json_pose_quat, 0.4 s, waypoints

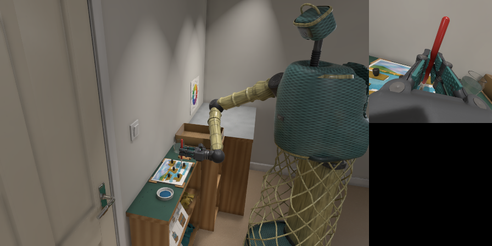R 679 -284 126, 87 -49 0, -49 -87 1, 13. Camera 1033 1161 944, -23 -89 -38, -97 24 1
{"arm": {"position": [0.679, -0.284, 0.126], "rotation": [0.183, 0.684, -0.178, 0.684], "gripper": 0.013}}

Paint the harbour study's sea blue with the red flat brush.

{"arm": {"position": [0.662, -0.315, 0.124], "rotation": [0.183, 0.682, -0.184, 0.684], "gripper": 0.000}}
